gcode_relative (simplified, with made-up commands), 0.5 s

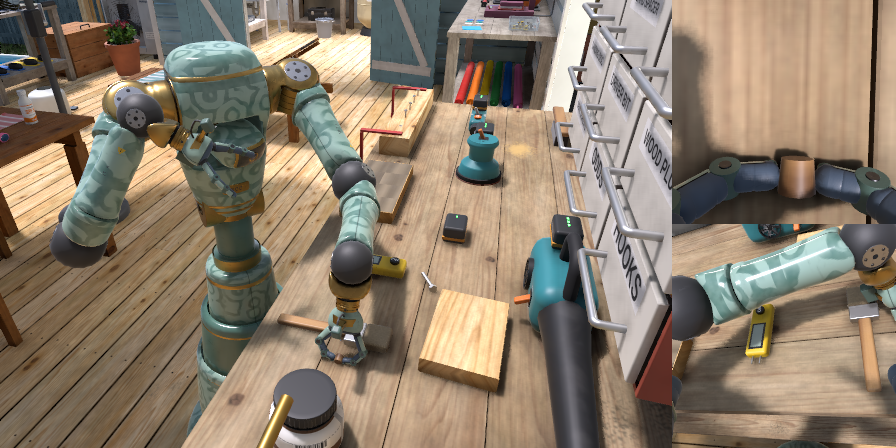R 307 -47 261, 37 73 -58, 76 -59 -27, 83, tips 0 -50 96, 0 49 97. L 531 18 -2, 24 -25 -94, -73 -68 -1, 12, tips 0 16 84, 0 -6 85. Camera 1027 -237 607, -76 38 -52, 46 89 -2

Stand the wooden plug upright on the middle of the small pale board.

T1 G91 G1 X0.3 Y-0.3 Z-0.1
T2 G91 G1 X-0.9 Y1.9 Z10.0 A0.1 B0.1 C0.2 S0.0
T2 M100 (thumb) 0.0 -6.1 -1.4
T2 M100 (index) 0.0 1.6 -3.8
